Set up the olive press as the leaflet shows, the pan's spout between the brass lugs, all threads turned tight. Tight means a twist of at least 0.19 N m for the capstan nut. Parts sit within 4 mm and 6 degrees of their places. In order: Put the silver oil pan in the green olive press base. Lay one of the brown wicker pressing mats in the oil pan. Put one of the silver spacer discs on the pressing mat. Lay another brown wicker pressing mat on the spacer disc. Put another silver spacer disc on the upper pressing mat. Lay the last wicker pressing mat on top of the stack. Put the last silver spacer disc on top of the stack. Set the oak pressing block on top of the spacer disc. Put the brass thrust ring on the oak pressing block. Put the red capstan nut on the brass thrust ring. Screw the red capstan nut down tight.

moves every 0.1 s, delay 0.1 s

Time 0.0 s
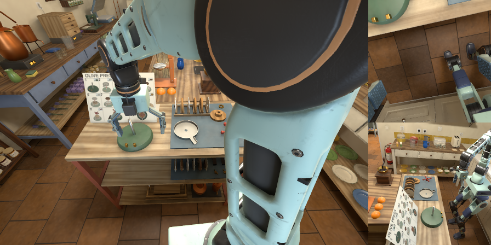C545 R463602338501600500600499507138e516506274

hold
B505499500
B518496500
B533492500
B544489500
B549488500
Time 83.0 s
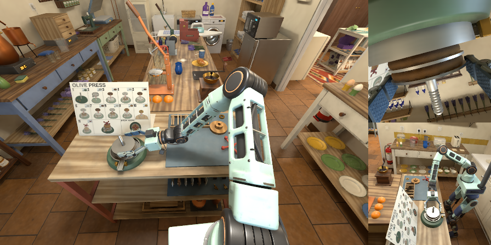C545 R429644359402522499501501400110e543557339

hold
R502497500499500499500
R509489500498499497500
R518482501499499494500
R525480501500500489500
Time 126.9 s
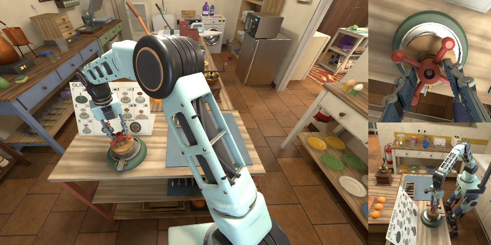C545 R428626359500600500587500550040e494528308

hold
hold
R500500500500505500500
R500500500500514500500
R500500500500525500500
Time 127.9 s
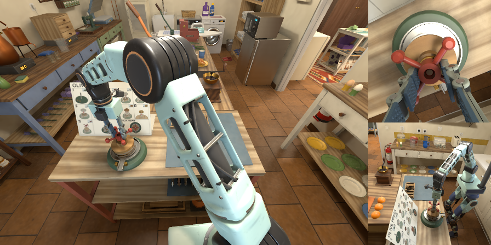C545 R428626359500600501597500477036e491528305

R500500501500520500500
R500500501500513500500
R500500501500509500500
R500500501500508500500
R500500501500509500500
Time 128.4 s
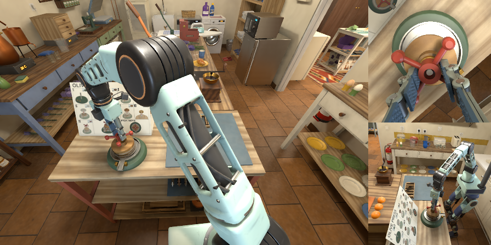C545 R428626359500600501585500448036e489527303

R500500501500509500500
R500500501500508500500
R500500501500505500500
R500500501500504500500
R500500501500504500500
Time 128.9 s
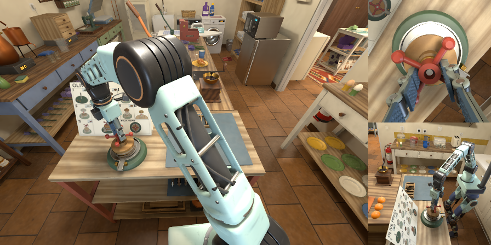C545 R428626359500600501578500438036e488527302

R500500501500503500500
R500500501499503500500
R500500501500504500500
R500500501500504500500
R500500500500500500500
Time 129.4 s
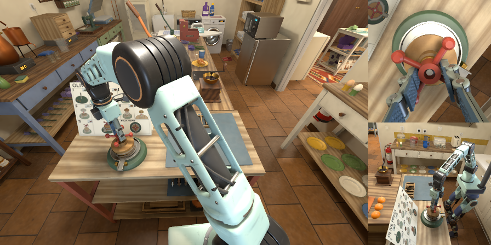C545 R428626359500600501575500433036e488527302

hold
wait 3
R500500500500499500526
hold
hold
hold
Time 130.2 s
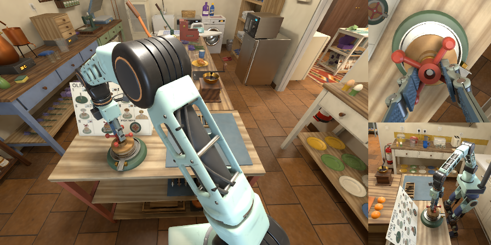C545 R428626359500600501575500433042e488527302

hold
hold
hold
R500493500
R500483500
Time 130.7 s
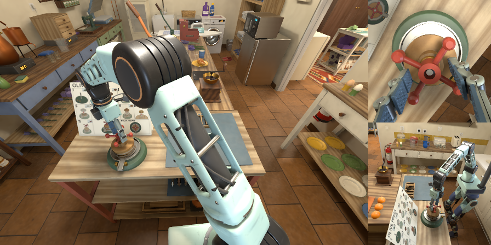C545 R428626359501600501575500434062e488527302

R502473499
R506466498
R515464494
R525467489
R529472487
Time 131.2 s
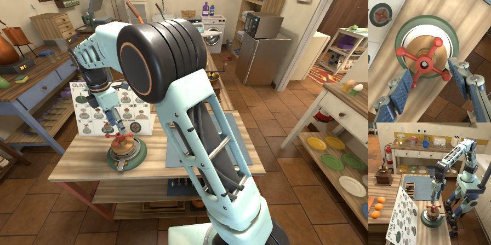C545 R433610357500600501575500434062e493522298

R527476488
R521481490
R516486492
R509492495
hold
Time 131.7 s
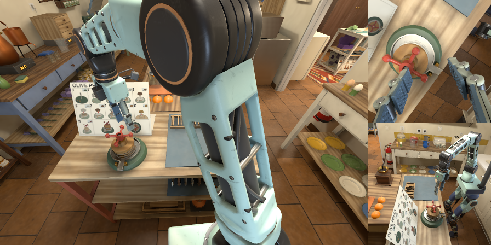C545 R445599351500600501575501434062e503513289

hold
hold
hold
hold
hold
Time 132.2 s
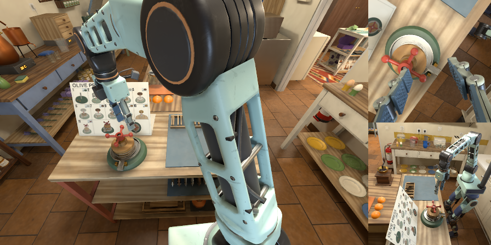C545 R445598351500600501575500434062e504513288

hold
hold
hold
hold
hold
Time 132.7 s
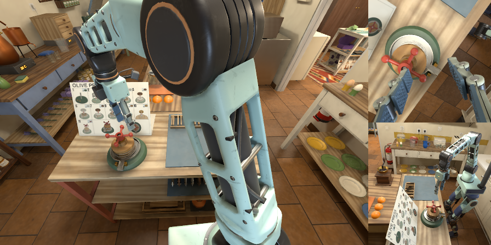C545 R445599351500600501575500434062e504513288

done
